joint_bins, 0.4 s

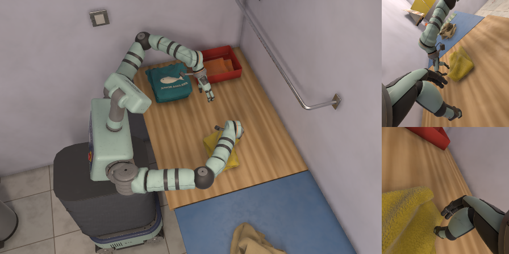R joints 105 41 -79 73 104 -66 36, 664 -26 837, -10 -7 -99, 77 63 -12, 27, tips 13 21 104, 18 60 105, 3 61 105. L joints 117 81 -84 105 135 -65 -3, 555 175 971, 6 3 -100, -41 91 1, 59, tips 12 -3 105, 18 -75 105, 3 -75 105. Torso joints 119. Base. Camera 249 -884 2265, 12 56 -82, 98 -22 0

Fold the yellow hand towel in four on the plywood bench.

123 126 127 127 123 133 127 93 128 128 128 128 128 128 128 128 128 128 128 128 128 128 128 128 190 128 128 128 128 128 128 128 128 128 128 128 128 128
